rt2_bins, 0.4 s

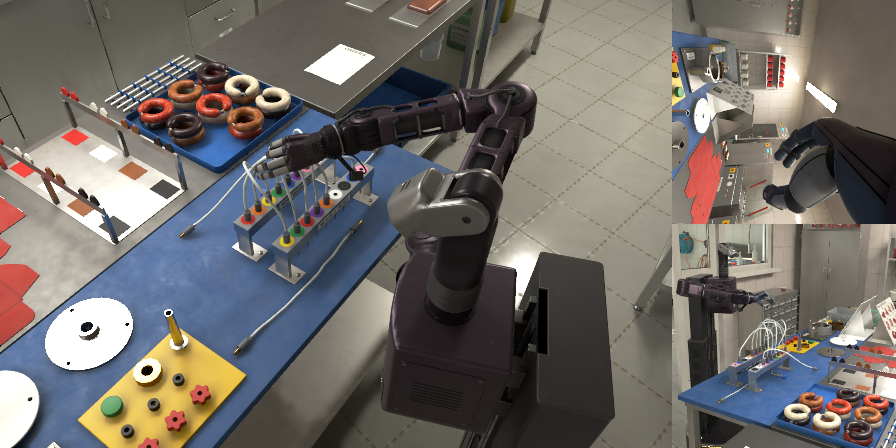R 412 -299 341, 87 5 -49, 21 86 46, 28, tips 13 19 105, 20 60 105, 5 60 105, -8 34 56, -18 33 50. Base. Camera 86 473 1077, 17 -66 -73, -97 -24 0

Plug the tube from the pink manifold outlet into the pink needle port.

0 128 128 128 128 128 128 166 128 128 128 128 128 128 128 128 128 128 128 128 128 128 128 174 202 111
